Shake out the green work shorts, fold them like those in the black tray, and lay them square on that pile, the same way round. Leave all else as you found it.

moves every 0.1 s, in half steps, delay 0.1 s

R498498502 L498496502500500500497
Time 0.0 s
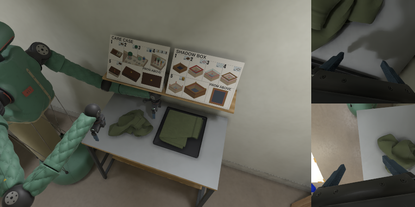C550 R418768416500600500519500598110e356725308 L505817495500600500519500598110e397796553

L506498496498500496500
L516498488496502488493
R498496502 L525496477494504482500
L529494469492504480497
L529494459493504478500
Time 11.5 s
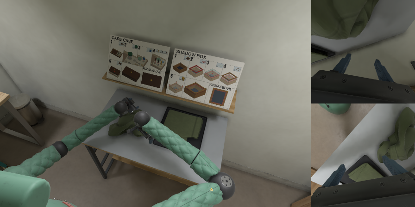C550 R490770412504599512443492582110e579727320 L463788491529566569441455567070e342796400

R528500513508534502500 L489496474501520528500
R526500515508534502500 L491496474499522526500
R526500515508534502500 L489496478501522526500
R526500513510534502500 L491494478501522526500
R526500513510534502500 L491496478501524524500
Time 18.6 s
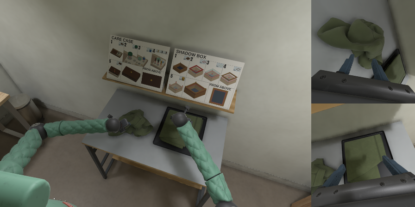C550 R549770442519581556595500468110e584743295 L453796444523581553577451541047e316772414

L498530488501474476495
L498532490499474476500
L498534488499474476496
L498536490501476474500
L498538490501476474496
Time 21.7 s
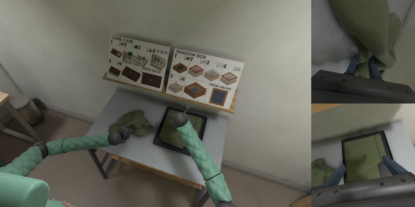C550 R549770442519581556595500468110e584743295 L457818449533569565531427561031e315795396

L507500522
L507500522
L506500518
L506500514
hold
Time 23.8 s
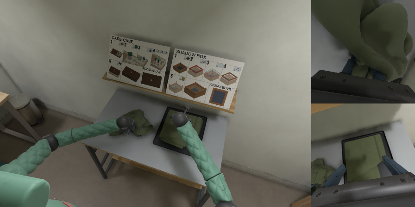C550 R549770443519581556595500468110e584743295 L461821456515595529543467584043e332787407

L500504498480500510500
L498502498482500510500
L498502498486500508500
L498500500490500504500
L498500500494500502500
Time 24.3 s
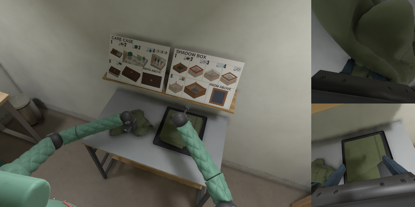C550 R549770443519581556595500468110e584743295 L461822456507599515544483588043e337786408

L498498498
hold
hold
L498498500500500500493
hold
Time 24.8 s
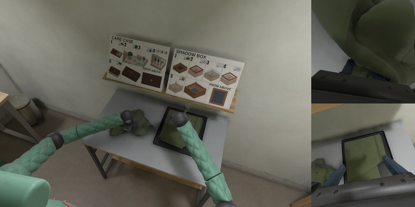C550 R549770443519581556595500468110e584743295 L461822456507599514545484588036e338786408

hold
L498500498
L498500498500500500492
hold
hold
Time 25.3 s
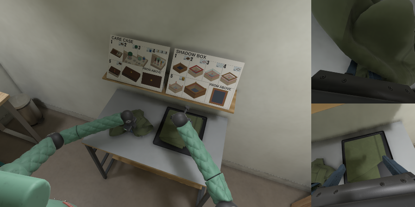C550 R549770443519581556595500468110e584743295 L461822456507599514545484588029e338786408

hold
L498498498500500500493
hold
L498498500500500500492
L498500500
L498500500498500500494
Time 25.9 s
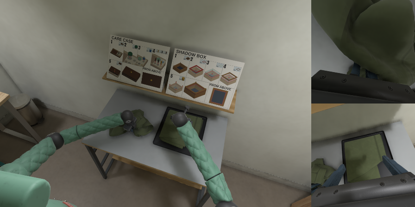C550 R549770442519581556595500468110e584743295 L461822456507599514545484588010e338785408

hold
L498502498
L498502498500500500500
L498502498500500500495
L496502498500500500495
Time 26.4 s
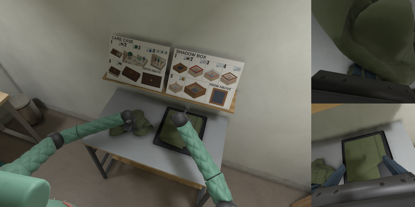C550 R549770443519581556595500468110e584743295 L461822456507599514545484588006e338785408

hold
hold
L498504498
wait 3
R496492500500498500500 L494500492
R494488500502496498500 L492496484500500498500
R490482502504492498500 L489488474502498496500
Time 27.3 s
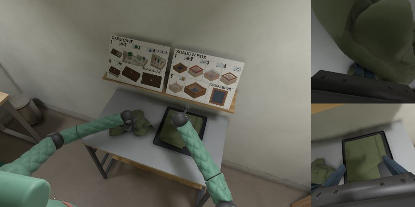C550 R549769443518581556595500469110e584742295 L460821455507599515545484588006e337786408

R486478502506488498500 L485480466502498496500
R486474504508484498500 L483470460502498496500
R484472502508484498497 L481462456504498494500
R484472502508484498500e502494500 L479452453504498492500
R484472502508484498500e502492502 L477444453502498488500
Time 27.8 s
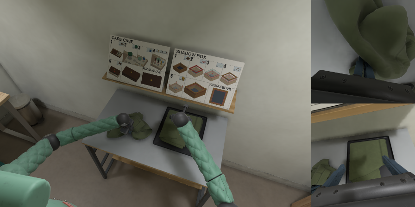C550 R546764444512577563598500482107e585741293 L457814445512598518542479588006e330788406

R484474502508484498500 L477434457502496486500
R480474502508484498500 L477428463500496486500
R480472502508484500500 L479426469498496486500
R480472502508484500500 L479424473494496484500
R480472500508484500500 L479424473492496484500
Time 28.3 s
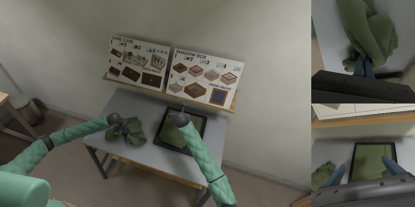C550 R542758445503572569600500496107e586739290 L451797436524595518536474590006e322788405

R478472497508484500497 L479422477492498484500
R478472497508484500500 L478422481490498484500
R478472495508484500500 L480420484490498484500
R476472495508484500500 L484420486490498486500
R476472495508484500500 L486418490490496486500
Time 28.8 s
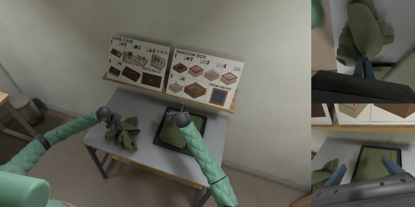C550 R537751444493567574600500510104e587737288 L447777432536593511531477592006e318786405

R474472495508484502500 L488416494490496486500
R476470493508484502500 L490416498492496486500
R476470491508484500497 L492416500494496486500
R474470491508484500500 L494414502494496486500
R474472489508484502500 L494414504494496484500
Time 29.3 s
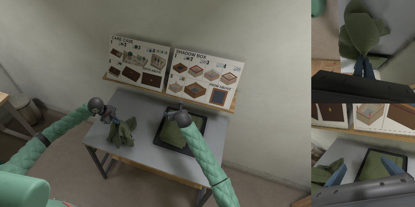C550 R531745443482562576597500524101e587736286 L445757432547588507525480595006e319782409

R474472489508484502500 L496416506494496484500
R474470487508482502500 L496414508494496484500
R472470487508482502500 L496414506494496484500
R472470487508484504500 L496414506492496482500e526492511
R472470485508484504497 L498414508492494482500
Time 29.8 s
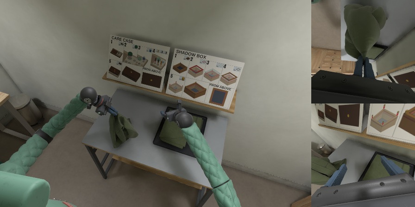C550 R525738440469556577593500537101e588735283 L445736433559581504519482597006e323777412

R472470485508484504500 L498416508494496484500
R474470483506484502500 L498414508494496484500
R472470481506484502500 L498414506494496484500
R472468481508484504500e500498502 L498412506494496484500
R472470479508484504500 L498416506494496484500
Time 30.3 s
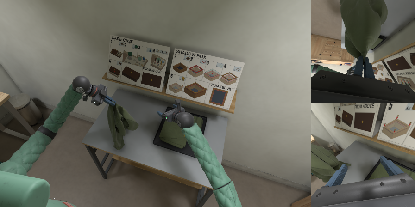C550 R518731436456549575586500551098e589734281 L445713436570571502513485598006e329771417

R474470479506484504500 L498414506494496484500e534480515
R473470477506484504497 L496416508494496486500
R472470479506484504500 L498414506494496486500
R475470477506484504500 L498416506496494486500
R475468475506484506496 L496414506496494486500
